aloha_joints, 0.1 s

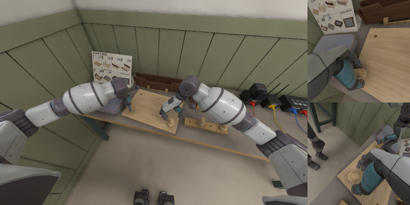R joints 53 40 -53 118 68 -89 -27, 499 -86 955, 0 -29 -96, -1 96 -29, 65, tips 22 15 153, 33 100 155, 9 100 154. L joints 59 53 -65 112 44 -88 87, 598 241 894, -25 -16 -95, -81 -51 30, 45, tips 21 -25 153, 34 -91 155, 9 -92 155. Torso joints 551. Base. Head 5 50. Camera 129 7 1526, 64 6 -77, 9 -100 0
[1.022, 0.920, -1.135, 1.952, 0.771, -1.538, 1.511, 0.38, 0.021, -0.025, 0.153, 0.034, -0.091, 0.155, 0.009, -0.092, 0.155, 0.928, 0.695, -0.933, 2.066, 1.193, -1.553, -0.472, 0.54, 0.022, 0.015, 0.153, 0.033, 0.100, 0.155, 0.009, 0.100, 0.154, 0.551, 0.000, 0.000, 0.000, 0.086, 0.872]

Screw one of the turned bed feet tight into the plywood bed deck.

[1.010, 0.860, -1.109, 1.934, 0.762, -1.743, 1.960, 0.31, 0.021, -0.031, 0.153, 0.034, -0.084, 0.155, 0.009, -0.091, 0.155, 0.928, 0.695, -0.933, 2.066, 1.193, -1.553, -0.472, 0.55, 0.022, 0.016, 0.153, 0.033, 0.100, 0.155, 0.009, 0.100, 0.154, 0.550, 0.000, 0.000, 0.000, 0.087, 0.872]
